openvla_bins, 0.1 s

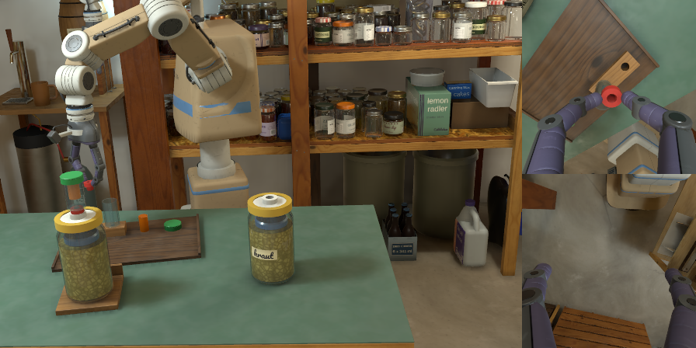R -539 -362 2097, 5 94 35, 20 33 -92, 126, tips 0 -74 146, 0 74 147. L -402 13 1470, 4 94 35, -80 -18 57, 21, tips 0 22 146, 0 -15 146. Base. Camera 668, -5 -94 -35

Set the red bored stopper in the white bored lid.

128 128 128 128 128 128 255 128 128 128 128 128 128 144 125 118 129 120 124 10 128 128 128 128 129 127 128 128 128
